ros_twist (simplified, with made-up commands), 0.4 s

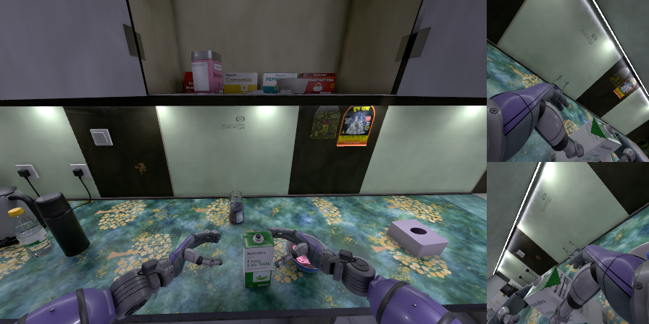R 519 -113 958, 0 99 -16, 100 0 2, 96, tips 15 -12 123, 21 106 124, 4 106 125, -13 107 121. L 508 69 968, 13 -97 -21, -99 -14 0, 78, tips 15 0 124, 21 -93 125, 4 -93 125, -12 -94 122. Camera 151 -2 1411, 92 -2 -40, -3 -100 0

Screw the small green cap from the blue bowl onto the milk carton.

right_twist: {linear: {x: -0.002, y: -0.103, z: 0.014}, angular: {x: 0.00, y: 0.00, z: 0.00}}
right_gripper: {position: 0.096}
right_thumb: {thumb_x: 0.000, thumb_y: 0.000, thumb_z: 0.000}
right_index: {index_x: 0.000, index_y: 0.000, index_z: 0.000}
right_middle: {middle_x: 0.000, middle_y: 0.000, middle_z: 0.000}
right_ring: {ring_x: 0.000, ring_y: 0.000, ring_z: 0.000}
left_twist: {linear: {x: 0.000, y: 0.000, z: 0.000}, angular: {x: 0.00, y: 0.00, z: 0.00}}
left_gripper: {position: 0.078}
left_thumb: {thumb_x: 0.000, thumb_y: 0.000, thumb_z: 0.000}
left_index: {index_x: 0.000, index_y: 0.000, index_z: 0.000}
left_middle: {middle_x: 0.000, middle_y: 0.000, middle_z: 0.000}
left_ring: {ring_x: 0.000, ring_y: 0.000, ring_z: 0.000}
